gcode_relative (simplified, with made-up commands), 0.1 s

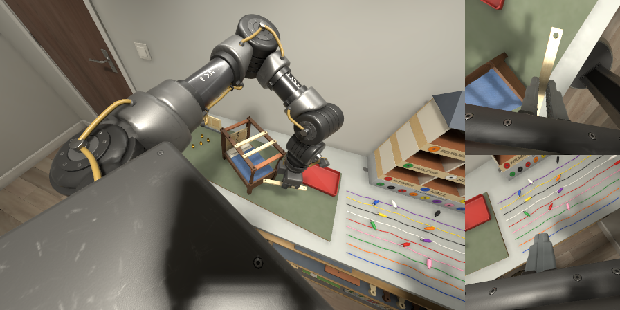R 489 -320 1095, 57 6 -82, 9 -100 -1, 0. L 436 124 985, 0 0 -100, -84 -55 0, 13. Base. Head 46 53. Camera 102 54 1533, 42 43 -80, 72 -69 0

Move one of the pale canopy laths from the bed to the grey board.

T1 G91 G1 X0.0 Y0.0 Z0.0 A0.0 B0.0 C0.0 S0.2
T2 G91 G1 X-2.2 Y-8.0 Z-21.9 A-0.2 B-0.2 C-2.8 S0.0
